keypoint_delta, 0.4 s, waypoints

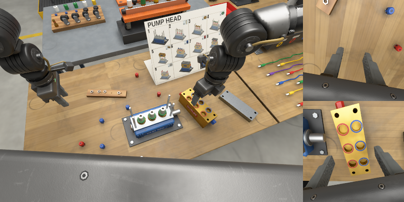R 206 493 300, -1 100 0, 83 1 56, 78. L -342 479 283, 0 100 0, 35 0 -94, 39. Base. Head 3 60. Camera 619, 0 87 50, 100 0 0

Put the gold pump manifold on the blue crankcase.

R503584498500500502500499502 L500500500498500504501500496 B500500500
